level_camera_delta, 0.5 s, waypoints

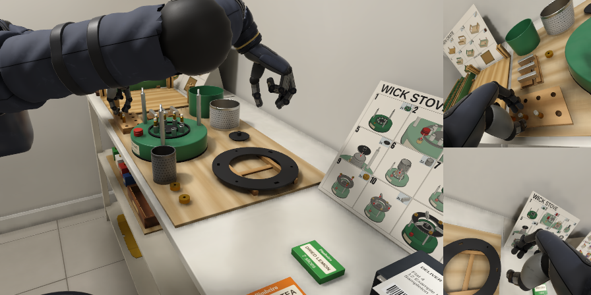R 114 252 770, -1 100 0, 100 1 3, 29, tips 15 24 125, 24 69 125, 6 69 126, -10 40 66, -21 39 60. L -342 415 1147, 1 100 1, -65 1 -76, 19, tips 15 -30 124, 23 -63 126, 7 -64 126, -10 -40 66, -21 -39 60. Base. Camera 479, 1 43 90, 100 -2 0

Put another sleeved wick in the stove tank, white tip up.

R500500500500500500499t500500500i500500500m500499500r500500500l500500500 L500511500500500500494t500496500i500505500m500505500r500500499l500500500 B501500500
